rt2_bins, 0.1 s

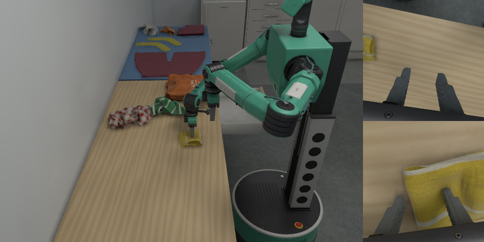R 549 -23 807, 0 0 -100, -4 100 0, 57. L 461 284 1124, 1 -1 -100, -1 100 -1, 38. Base. Camera 548 1454 1896, 3 -82 -57, -100 -2 -3

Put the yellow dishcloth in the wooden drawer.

0 128 128 126 128 128 128 124 128 128 128 128 128 128 166 128 128 128
